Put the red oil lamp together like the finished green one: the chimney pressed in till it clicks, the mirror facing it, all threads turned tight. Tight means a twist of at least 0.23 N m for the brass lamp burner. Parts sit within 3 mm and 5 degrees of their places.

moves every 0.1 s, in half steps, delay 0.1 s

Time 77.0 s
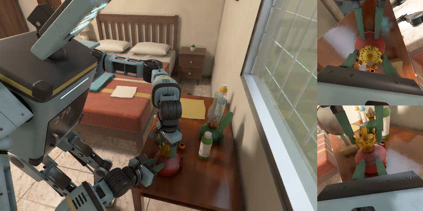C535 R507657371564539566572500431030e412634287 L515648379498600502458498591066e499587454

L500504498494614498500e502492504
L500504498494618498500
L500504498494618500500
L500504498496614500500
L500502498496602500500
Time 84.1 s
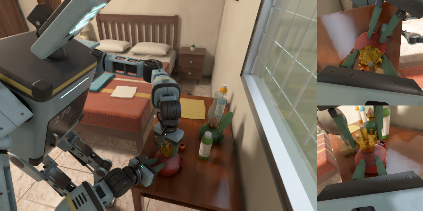C535 R507657371564539566572499431030e412634287 L515648378499600500427499568066e499588454

L500504498496612498500
L500504498496612498500
L500504498494612498500
L500504498494614498500
L500504498494614500500
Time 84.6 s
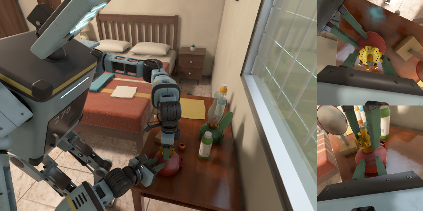C535 R507657371564539566572499431030e412634287 L515648379499600503524497597066e498587453

L500504498496608500500
L500504498496592502500
L500504498496558502500
L500504498498528502513
L500504498498510502500
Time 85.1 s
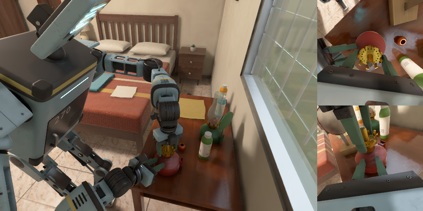C535 R507657371564539566572499431030e412634287 L515648379501600502591498542068e499586453

hold
hold
L502500500500496502500
L502500500500478502500e502492500
L500500500500454500500
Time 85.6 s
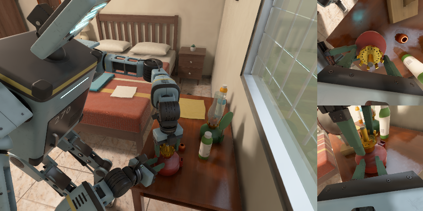C535 R507657371564539566572499431030e412634287 L515649378500600501592499540079e499587454

L500500500502422500500
L502500500502398502500
L502502500502388504500
L502502500500384502500
L500502500500384502500
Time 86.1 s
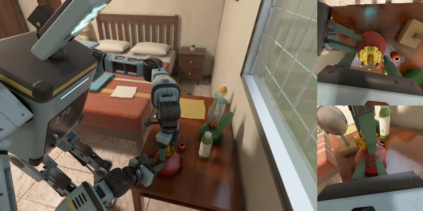C535 R507657371564539566572500431030e412635287 L515649378499600501538499593079e499586454

L500500500502388502500
L502500500502390502500
L502500498500388502500
L502500500500388502500
L502502500502388502500
